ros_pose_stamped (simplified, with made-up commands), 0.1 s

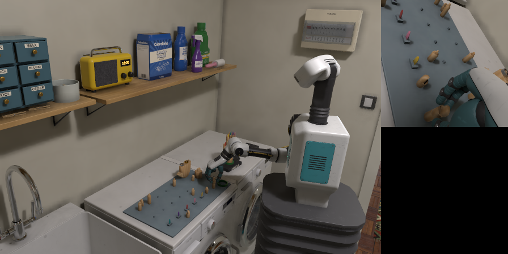R 399 -335 909, 1 1 -100, 92 40 1, 19, tips 15 29 124, 24 64 125, 6 62 125, -10 43 56, -22 42 51. Base. Camera 179 1122 1761, 22 -91 -35, -97 -25 3
pose: {position: {x: 0.3990, y: -0.3347, z: 0.9086}, orientation: {x: 0.548, y: 0.836, z: 0.004, w: 0.001}}
gripper: {position: 0.0191}
thumb: {thumb_x: 0.0154, thumb_y: 0.0289, thumb_z: 0.1242}
index: {index_x: 0.0237, index_y: 0.0637, index_z: 0.1251}
middle: {middle_x: 0.0059, middle_y: 0.0624, middle_z: 0.1253}
ring: {ring_x: -0.0103, ring_y: 0.0429, ring_z: 0.0561}
little: {little_x: -0.0221, little_y: 0.0416, little_z: 0.0509}
base: {forward: 0.0000, left: 0.0000, turn_left: 0.000}

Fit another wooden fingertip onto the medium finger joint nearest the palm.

pose: {position: {x: 0.3989, y: -0.3345, z: 0.9087}, orientation: {x: 0.548, y: 0.836, z: 0.004, w: 0.001}}
gripper: {position: 0.0270}
thumb: {thumb_x: 0.0157, thumb_y: 0.0254, thumb_z: 0.1243}
index: {index_x: 0.0238, index_y: 0.0678, index_z: 0.1253}
middle: {middle_x: 0.0059, middle_y: 0.0680, middle_z: 0.1254}
ring: {ring_x: -0.0103, ring_y: 0.0419, ring_z: 0.0611}
little: {little_x: -0.0221, little_y: 0.0406, little_z: 0.0549}
base: {forward: 0.0000, left: 0.0001, turn_left: 0.000}
